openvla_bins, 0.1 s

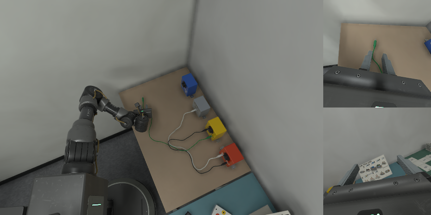R 134 762 399, 98 -16 12, 19 93 -30, 110. L -117 -5 1259, -3 -46 89, 100 -9 -1, 28. Base. Camera 1200, -3 -43 -90

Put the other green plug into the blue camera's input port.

128 128 128 128 128 128 255 126 128 129 128 128 128 66 128 128 128
